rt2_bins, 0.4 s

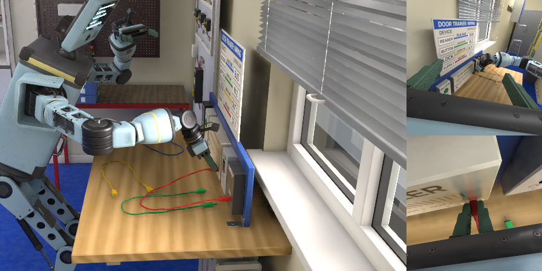R 651 -367 71, 54 0 -84, 2 -100 1, 13. L 399 139 445, 48 -87 -7, -87 -47 -15, 110. Base. Camera 423 -1914 764, 11 93 -35, 99 -11 4

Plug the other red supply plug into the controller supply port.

0 123 128 128 129 128 128 187 128 128 128 128 128 128 0 128 128 128
